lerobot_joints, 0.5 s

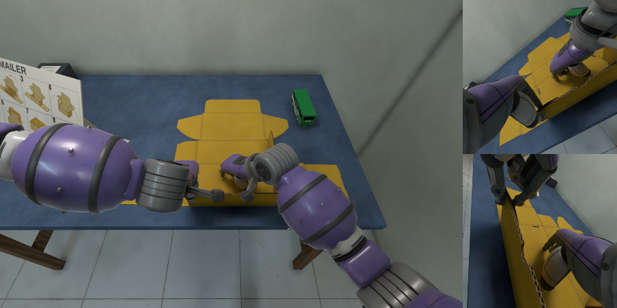R joints 38 14 -36 94 27 -64 -9, 466 -9 15, 0 -1 -100, 71 70 -1, 62, tips 13 -5 124, 12 100 125, 6 44 73, -10 41 65. L joints 96 39 -114 124 27 -77 103, 401 95 84, -6 3 -100, -100 -3 6, 0, tips 13 -37 123, 17 -54 124, 6 -45 63, -10 -43 55. Torso joints 479. Base. Head 0 52. Camera 135 0 583, 62 0 -79, 0 -100 0
{"right_j1.pos": 37.8, "right_j2.pos": 14.1, "right_j3.pos": -35.7, "right_j4.pos": 94.1, "right_j5.pos": 27.0, "right_j6.pos": -64.3, "right_j7.pos": -8.9, "right_grip.pos": 64, "right_thumb_x.pos": 13.4, "right_thumb_y.pos": -4.9, "right_thumb_z.pos": 124.1, "right_index_x.pos": 11.9, "right_index_y.pos": 100.2, "right_index_z.pos": 124.5, "right_middle_x.pos": 6.2, "right_middle_y.pos": 43.6, "right_middle_z.pos": 72.9, "right_ring_x.pos": -10.3, "right_ring_y.pos": 40.6, "right_ring_z.pos": 64.7, "left_j1.pos": 96.1, "left_j2.pos": 39.1, "left_j3.pos": -114.1, "left_j4.pos": 124.0, "left_j5.pos": 27.4, "left_j6.pos": -77.0, "left_j7.pos": 103.3, "left_grip.pos": 0, "left_thumb_x.pos": 13.3, "left_thumb_y.pos": -36.8, "left_thumb_z.pos": 123.1, "left_index_x.pos": 16.9, "left_index_y.pos": -53.6, "left_index_z.pos": 123.6, "left_middle_x.pos": 6.1, "left_middle_y.pos": -44.7, "left_middle_z.pos": 63.0, "left_ring_x.pos": -10.1, "left_ring_y.pos": -42.9, "left_ring_z.pos": 55.5, "t1.pos": 479.4, "forward.pos": 0.0, "left.pos": 0.0, "turn_left.pos": 0.0, "pan.pos": -0.1, "tilt.pos": 51.9}

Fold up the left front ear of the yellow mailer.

{"right_j1.pos": 38.5, "right_j2.pos": 13.5, "right_j3.pos": -36.4, "right_j4.pos": 92.0, "right_j5.pos": 26.9, "right_j6.pos": -65.5, "right_j7.pos": -9.0, "right_grip.pos": 63, "right_thumb_x.pos": 15.5, "right_thumb_y.pos": -3.9, "right_thumb_z.pos": 124.8, "right_index_x.pos": 15.4, "right_index_y.pos": 98.0, "right_index_z.pos": 125.6, "right_middle_x.pos": 6.2, "right_middle_y.pos": 43.7, "right_middle_z.pos": 73.0, "right_ring_x.pos": -10.4, "right_ring_y.pos": 40.6, "right_ring_z.pos": 64.8, "left_j1.pos": 96.1, "left_j2.pos": 38.7, "left_j3.pos": -113.9, "left_j4.pos": 123.8, "left_j5.pos": 27.7, "left_j6.pos": -76.8, "left_j7.pos": 103.4, "left_grip.pos": 12, "left_thumb_x.pos": 15.1, "left_thumb_y.pos": -24.8, "left_thumb_z.pos": 123.9, "left_index_x.pos": 15.7, "left_index_y.pos": -67.0, "left_index_z.pos": 124.3, "left_middle_x.pos": 6.1, "left_middle_y.pos": -42.8, "left_middle_z.pos": 66.1, "left_ring_x.pos": -10.1, "left_ring_y.pos": -41.9, "left_ring_z.pos": 59.5, "t1.pos": 478.8, "forward.pos": 0.1, "left.pos": 0.0, "turn_left.pos": 0.0, "pan.pos": -0.1, "tilt.pos": 51.9}
